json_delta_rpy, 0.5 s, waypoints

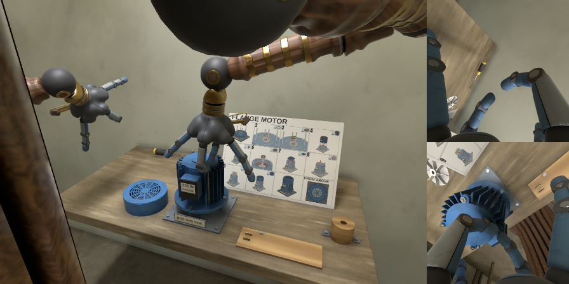R 491 -35 193, 5 14 -99, -100 -4 -6, 4, tips 0 -12 162, 133 0 167, 0 11 163, -134 0 167. L 581 409 290, 78 26 -57, -6 94 34, 24, tips 0 22 163, 144 0 160, 0 -22 163, -146 0 157. Base. Camera -138 -316 569, 85 35 -39, 37 -93 -2

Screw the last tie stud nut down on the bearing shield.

{"right": {"position": {"x": 0.6, "y": 0.3, "z": -1.3}, "rotation": {"roll": 3.5, "pitch": 3.6, "yaw": -51.2}, "grip": 0.00, "thumb": {"thumb_x": 0.0, "thumb_y": 5.0, "thumb_z": -3.0}, "index": {"index_x": -15.5, "index_y": 0.0, "index_z": 9.6}, "middle": {"middle_x": 1.0, "middle_y": -9.0, "middle_z": -6.0}, "ring": {"ring_x": 7.2, "ring_y": 0.0, "ring_z": 5.2}}, "left": {"position": {"x": 0.3, "y": 0.1, "z": -0.1}, "rotation": {"roll": 0.1, "pitch": 0.0, "yaw": 0.0}, "grip": 0.13, "thumb": {"thumb_x": 0.0, "thumb_y": -0.1, "thumb_z": 0.0}, "index": {"index_x": 2.8, "index_y": 0.0, "index_z": -2.8}, "middle": {"middle_x": -0.4, "middle_y": -0.3, "middle_z": 0.0}, "ring": {"ring_x": -0.1, "ring_y": 0.0, "ring_z": 0.0}}}
